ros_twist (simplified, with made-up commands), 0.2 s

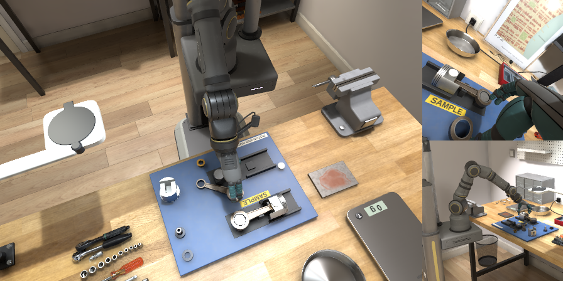R 519 -67 115, 1 8 -100, 99 -17 0, 66, tips 13 0 105, 20 78 105, 5 79 105. Base. Camera 764 -169 766, -50 10 -86, 23 97 -3

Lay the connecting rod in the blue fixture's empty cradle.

twist: {linear: {x: 0.000, y: 0.000, z: 0.000}, angular: {x: 0.00, y: 0.00, z: 0.00}}
gripper: {position: 0.066}
thumb: {thumb_x: 0.000, thumb_y: 0.000, thumb_z: 0.000}
index: {index_x: 0.000, index_y: 0.000, index_z: 0.000}
middle: {middle_x: 0.000, middle_y: -0.008, middle_z: 0.000}
cmd_vel: {linear: {x: 0.000, y: 0.000}, angular: {z: 0.00}}
